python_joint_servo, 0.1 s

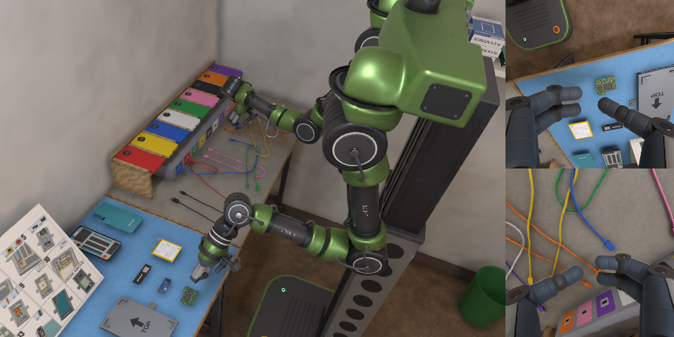R joints 12 16 82 -41 -107 -73, 534 -398 73, 9 -7 -99, 59 81 -1, 14, tips 0 -16 129, 12 15 131, -12 15 131. L joints 12 -26 133 -33 -81 -123, 328 333 121, 8 0 -100, 34 94 3, 19, tips 0 18 129, 12 -17 131, -12 -17 131. Torso joints 749. Base. Camera 86 856 1063, 21 -70 -68, -93 -36 9
right.servo_j([0.214, 0.286, 1.432, -0.718, -1.866, -1.279])
right.gripper.move(0.014)
right.move_thumb(0.000, -0.016, 0.129)
right.move_index(0.012, 0.015, 0.131)
right.move_middle(-0.012, 0.015, 0.131)
left.servo_j([0.215, -0.447, 2.318, -0.573, -1.407, -2.145])
left.gripper.move(0.019)
left.move_thumb(0.000, 0.018, 0.129)
left.move_index(0.012, -0.017, 0.131)
left.move_middle(-0.012, -0.017, 0.131)
torso.move(0.749)
base.move(0.000, 0.000, 0.000)

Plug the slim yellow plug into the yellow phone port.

right.servo_j([0.358, 0.366, 1.314, -0.718, -1.863, -1.254])
right.gripper.move(0.015)
right.move_thumb(0.000, -0.016, 0.130)
left.servo_j([0.214, -0.447, 2.318, -0.574, -1.407, -2.144])
left.gripper.move(0.018)
left.move_thumb(0.000, 0.018, 0.130)
left.move_index(0.012, -0.018, 0.131)
